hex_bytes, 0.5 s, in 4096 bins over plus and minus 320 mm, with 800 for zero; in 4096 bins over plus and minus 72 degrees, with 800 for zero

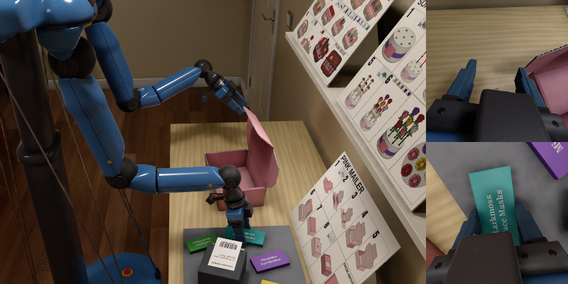R 114 1021 1049, 25 97 -7, -25 0 -97, 57. L 130 848 1595, 72 67 -19, -24 -1 -97, 65. Base. Camera 1049, 1 54 84, 100 -1 0

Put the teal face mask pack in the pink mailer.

8798066308008008007A48008008008008008004FC800800800
